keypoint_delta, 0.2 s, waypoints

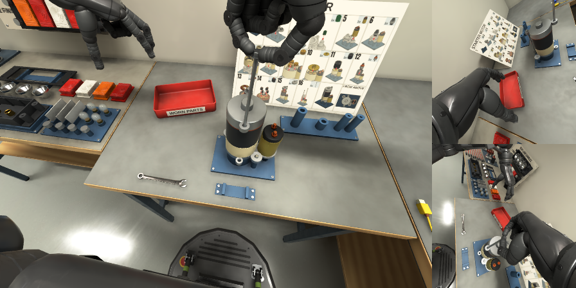R 44 120 200, -10 99 -6, -67 -3 74, 1, tips 18 34 107, 19 56 108, 7 44 68, -10 41 61, -21 40 55. L -202 203 360, 1 100 0, -91 1 -42, 94, tips 15 8 124, 24 -101 125, 6 -102 125, -10 -41 66, -21 -39 59. Base. Camera 1267, -2 84 54, 100 2 0

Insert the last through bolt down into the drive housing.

R500529501497499503503499496t500503498i501495497m500500501r500500500l501500500 L500500500500500500500500500t500500500i500501500m500500500r500500500l500500500 B500500500
